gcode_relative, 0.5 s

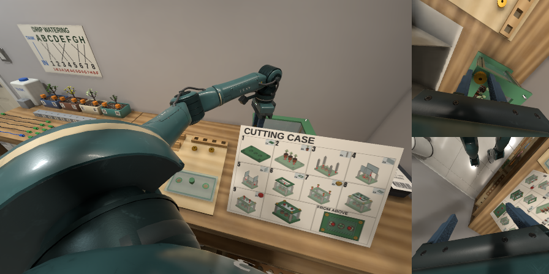R 329 -126 383, 0 0 -100, 0 100 0, 110. L 578 367 168, 0 0 -100, 58 81 0, 35. Base. Head 53 38. Camera 81 68 541, 47 62 -62, 80 -61 0

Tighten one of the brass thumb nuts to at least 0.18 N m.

T2 G91 G1 X0.0 Y-0.1 Z-0.4 A0.0 B0.0 C0.3 S0.3
